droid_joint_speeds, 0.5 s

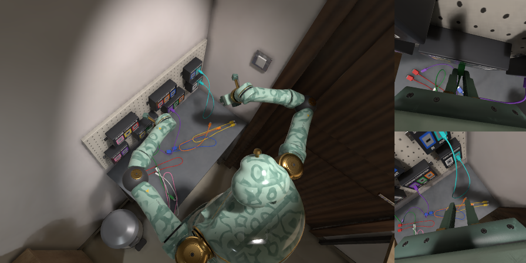R joints 105 68 -85 123 106 -104 97, 476 -323 1155, 49 -9 -86, -17 -98 0, 23. L joints 96 6 -104 71 94 -87 107, 603 32 1009, 43 11 -90, 20 -98 -3, 14. Torso joints 377. Base. Camera 103 288 2103, 29 -36 -89, -63 -77 11

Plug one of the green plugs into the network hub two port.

[0.00, 0.00, 0.00, 0.00, 0.00, 0.00, 0.00, 0.79, 0.00, 0.02, -0.04, 0.11, -0.15, 0.04, 0.15, 1.00, 0.000, 0.000, 0.000, 0.000]
